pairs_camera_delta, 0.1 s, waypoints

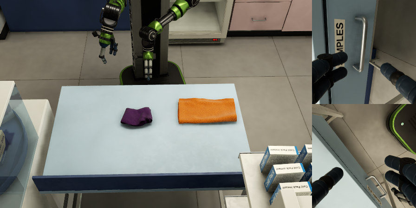R -242 -244 1767, 0 65 76, 46 -67 58, 56, tips 0 -37 146, 12 36 147, -12 36 147. L -42 -150 1915, 1 99 -10, -1 10 99, 44, tips 0 31 146, 12 -30 147, -12 -30 147. Base. Camera 1433, 0 -65 -76

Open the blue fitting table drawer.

R: position x=+0 y=+0 z=+0 rotation rx=+0.2 ry=-0.1 rz=+0.1 grip=-1 thumb thumb_x=+0 thumb_y=+0 thumb_z=+0 index index_x=+0 index_y=+0 index_z=+0 middle middle_x=+0 middle_y=+0 middle_z=+0 | L: position x=+0 y=+8 z=-1 rotation rx=+0.0 ry=+0.1 rz=+0.1 grip=-2 thumb thumb_x=+0 thumb_y=-2 thumb_z=+0 index index_x=+0 index_y=+2 index_z=+0 middle middle_x=+0 middle_y=+2 middle_z=+0 | base forward=+0 left=+0 turn_left=+0.0
